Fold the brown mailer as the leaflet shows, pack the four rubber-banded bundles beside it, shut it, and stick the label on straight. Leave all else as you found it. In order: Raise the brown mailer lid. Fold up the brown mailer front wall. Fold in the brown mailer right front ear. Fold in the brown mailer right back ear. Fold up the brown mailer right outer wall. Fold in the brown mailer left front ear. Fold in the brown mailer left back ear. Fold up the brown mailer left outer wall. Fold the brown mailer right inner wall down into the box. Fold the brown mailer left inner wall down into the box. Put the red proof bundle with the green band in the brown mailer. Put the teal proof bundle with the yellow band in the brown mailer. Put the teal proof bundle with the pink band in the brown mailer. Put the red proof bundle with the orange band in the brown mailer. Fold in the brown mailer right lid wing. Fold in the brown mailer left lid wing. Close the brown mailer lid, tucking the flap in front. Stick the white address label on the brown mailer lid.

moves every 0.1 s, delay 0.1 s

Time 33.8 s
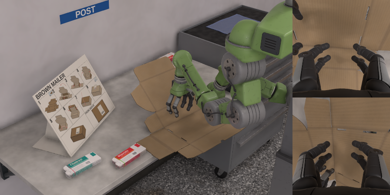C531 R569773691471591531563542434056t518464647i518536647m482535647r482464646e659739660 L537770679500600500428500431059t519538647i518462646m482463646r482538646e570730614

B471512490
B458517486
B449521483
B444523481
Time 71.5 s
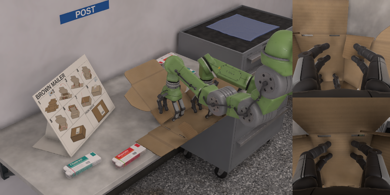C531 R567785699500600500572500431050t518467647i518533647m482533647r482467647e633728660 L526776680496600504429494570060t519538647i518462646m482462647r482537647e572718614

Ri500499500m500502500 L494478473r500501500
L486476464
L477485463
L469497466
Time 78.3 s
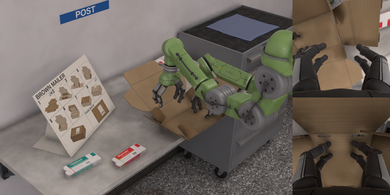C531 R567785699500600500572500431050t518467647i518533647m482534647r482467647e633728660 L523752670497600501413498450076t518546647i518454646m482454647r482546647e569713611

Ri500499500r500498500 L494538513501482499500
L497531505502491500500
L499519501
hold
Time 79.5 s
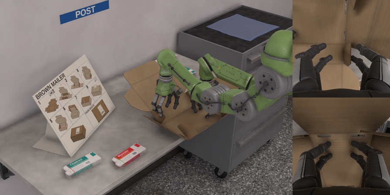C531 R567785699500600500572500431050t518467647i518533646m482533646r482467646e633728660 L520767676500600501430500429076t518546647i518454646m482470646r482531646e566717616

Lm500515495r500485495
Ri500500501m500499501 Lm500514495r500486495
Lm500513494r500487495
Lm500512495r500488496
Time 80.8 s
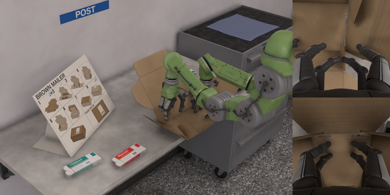C531 R567785699500600500572500431050t518467647i518533647m482533647r482467647e633728660 L527769671500600501430500429076t518546647i518454646m482494639r482508640e571723611

L519517486
L516519489
R503505498500502500500 L511519493
R503486493501512502500 L506513496
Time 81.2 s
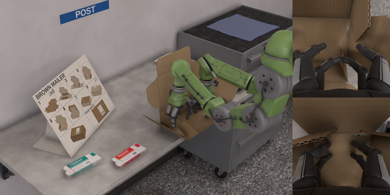C531 R567785699500600500572500430049t518467647i518533647m482533647r482466647e633728660 L535775666500600501430500428076t518546647i518454646m482494639r482508640e577729604

R502464487502524504500 L502507498
R500447484503531505500i500501500m500501500r500501500 L500504499
R501446482503532505500i500501499r500501499
R506454485502531507500 L500503499
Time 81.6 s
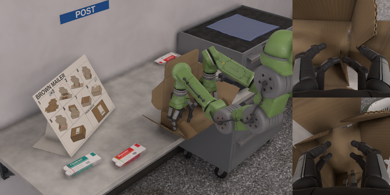C531 R567770694495600504545506411049t518467647i518533647m482532647r482466648e636728657 L535777665500600501430500429076t518546647i518454646m482494639r482508639e579731603

R512466489501530509500
R519480493501529511500
R525491495501527512500e533515485 Le499501501
R529498496501526514500
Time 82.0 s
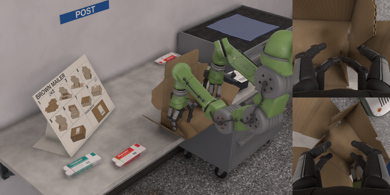C531 R572757690484598511504512401050t518467647i518533647m482533647r482467647e642729652 L535777665500600501430501428076t518546647i518454646m482494639r482508639e579731603

R530500497502525515500 L500503499
R530502497502525515500
R530502497502525514500
R529502497501525514500
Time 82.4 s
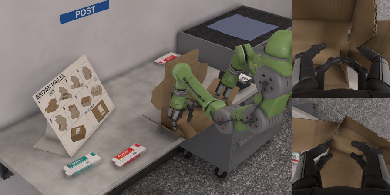C531 R584757689469592522466511407050t518467647i518533647m482533647r482467647e659738644 L535777665499600501430500429076t518546647i518454646m482494639r482508639e579732603

R528502497501525514500
R524506499502523513500
R518510501502519511500
R509508501501512507500
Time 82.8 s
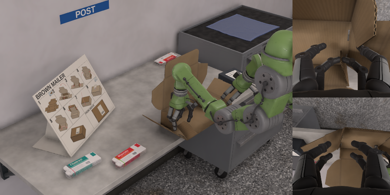C531 R595759689461585536435503424050t518467647i518533647m482533647r482467647e675744635 L535777665499600501430500428076t518546647i518454646m482494639r482508639e579732603

R503503500
hold
hold
hold
R497507503t500503500i500497500m500497500r500503500
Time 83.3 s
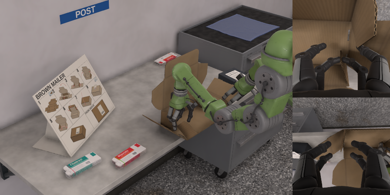C531 R596760689460583539430500429050t518467647i518533647m482533647r482467647e680745633 L535777665499600501430500428076t518546647i518454646m482494639r482508639e579732603

R493514506500501500500t500505500i500495500m500495500r500505500
R492517507t500505500i500495500m500495500r500505500
R492515506t500505500i500495500m500495500r500505500
R495511504t500505500i500495500m500495500r500505500
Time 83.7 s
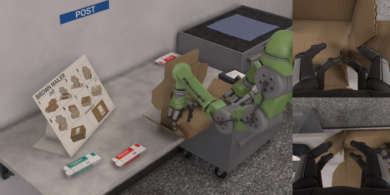C531 R594765691461583539429500429042t518472647i518530647m482529647r482471647e679746633 L535777665499600501430500428076t518546647i518454646m482494639r482508639e579732603

Rt500505500i500495500m500495500r500505500
R500502500t500505500i500495500m500495500r500505500
Rt500505500i500495500m500495500r500505500
R500501500t500505500i500495500m500495500r500505500
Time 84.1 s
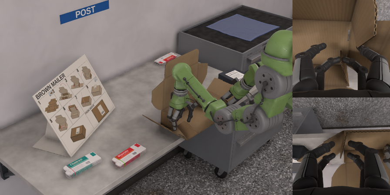C531 R592768693461583539429500429030t518478647i518524647m482523647r482476647e679747634 L535777665499600501430500428076t518546647i518454646m482494639r482508639e579732603

R499501500t500505500i500495500m500495500r500505500
Rt500505500i500495500m500495500r500505500
R499501500t500505500i500495500m500495500r500505500
R500501500t500505500i500495500m500495500r500505500
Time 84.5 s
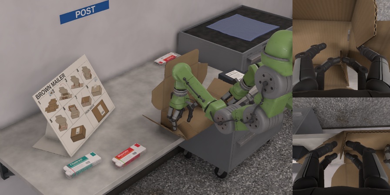C531 R592768693461583539429500429018t518484647i518518647m482518647r482482647e678747634 L535777665499600501430500428076t518546647i518454646m482494639r482508639e579732603

R500501501t500505500i500495500m500494500r500505500
R500501501t500505500i500495500m500494500r500505500
R499501500t500505500i500499500m500494500r500505500
R499502500t500505500m500494500r500500499
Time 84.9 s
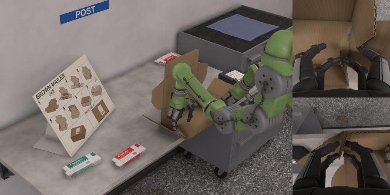C531 R592769693461583539429500429008t518490647i518514647m482511647r482487647e678747634 L535777665499600501430500428076t518546647i518454646m482494639r482508639e579732603

R499502501499500499500t500502500i500497499m500497499r500502499
R495501504495500494500t500502498i500492497m500495497r500507497
R490500507490500489500t500506496i500485494m500489494r500514495
R487501508486500487500t500511494i500479490m500484491r500520491
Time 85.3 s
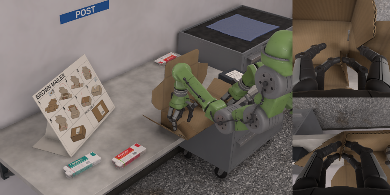C531 R591770694463585537429500429003t518495646i518514647m482506646r482489646e675747636 L535777665499600501430500428076t518546647i518454646m482494639r482508639e579732603

R487501508485500486500i500480491m500484491r500519491
R487502507486500486500
R487503506486500486500i500483492
R488505506486500486500i500484493r500517492
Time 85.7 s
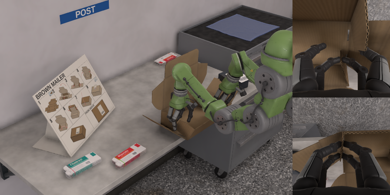C531 R586770697481596519429500429000t518496645i518509645m482505645r482491645e657742647 L535777665499600501430500429076t518546647i518454646m482494639r482508639e579732603

R488507506486500486500i500485493
R487509505486500486500
R488510504486500487500
R493507501491501492500i500488494m500482491r500515493
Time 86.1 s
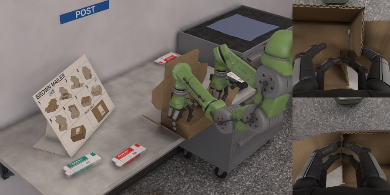C531 R582773699501600499430501429000t518494645i518508645m482506645r482492645e642732658 L535777665499600501430500428076t518546647i518454646m482494639r482508639e579732603

R498504498497501497500
hold
hold
Lt500497500i500503500
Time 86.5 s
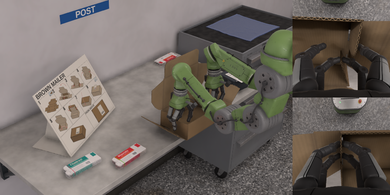C531 R580774700509599491430500429000t518494646i518507645m482506645r482493645e636727662 L535777665499600501430500428076t518546647i518454646m482494639r482508639e579732603

Lt500479500i500512500
Lt500482502i500512501
Rt500513493i500489495 Lt500482500i500516498
Lt500482498i500515497
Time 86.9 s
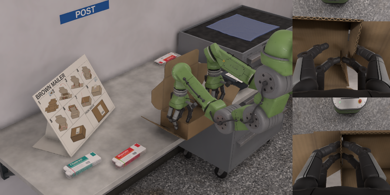C531 R580774700509599491430500429000t518494646i518507645m482506645r482493645e636728662 L535777665499600501430500428052t518531647i518462646m482494639r482508639e579732603

Lt500480497i500515497
Lt500481496i500515496
Lt501482495i500514495
Lt501483494i500513495
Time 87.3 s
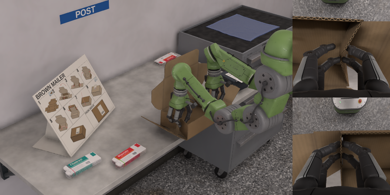C531 R580774700509599492430500429000t518494645i518507645m482506645r482493645e636728662 L535777665499600501430500428013t518509645i518480643m482494639r482508639e579732603

hold
Lt499497499i500513495
Lt499497498
Rt500510495i500492497m500486493r500511495 Lt499497497
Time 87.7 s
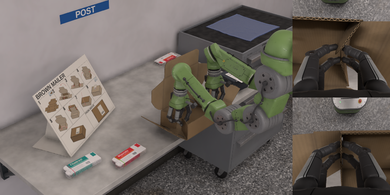C531 R580774700509599492430500429000t518494645i518507645m482506645r482493645e636728662 L535777665499600501430500429001t519502644i518485641m482494639r482508639e579732603

R500501498t500503499i500497499m500495498r500504499 Li500510495
Rt500499500i500501500m500501500r500499500 Lt501494495i500509496
R500500498t500499500i500501500m500501500r500499500 Lt501491495
Rt500499500i500502500m500502500r500498500
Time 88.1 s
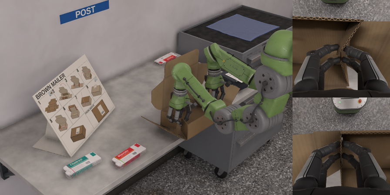C531 R580774700509599491430500429000t518492646i518508646m482507646r482492646e636728662 L535777665499600501430500429000t518504644i518488641m482494639r482508639e579732603

R501500499t500498500i500503500m500502500r500498500
R501496499500500500500t500494500i500506500m500507500r500494500
R501477496500499500500t500486500i500512501m500513501r500488501
R500458493501497501500t500483501i500517501m500517501r500483501
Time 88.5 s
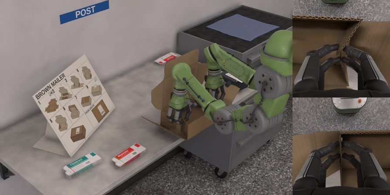C531 R580774699509599491429500429006t518489646i518511645m482511646r482489646e636727662 L535777665499600501430500429000t518503643i518488641m482494639r482508639e579732603

R496455491503490501500t500482501i500520501m500519501r500481501
R491464491505482502500t500483500i500520500m500519500r500480500
R486474492508476503500t500486500i500515500m500515500r500485500
R484479492509472503500t500492500
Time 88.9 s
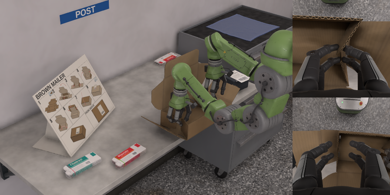C531 R578758697508600497440502420049t518467647i518532647m482531647r482468647e636717660 L535777665499600501430500429000t518503643i518488641m482494639r482508639e579732603

R483481492509471503500m500505500
R482481492509470504500
R482481493510470504500
R483481492510470504500
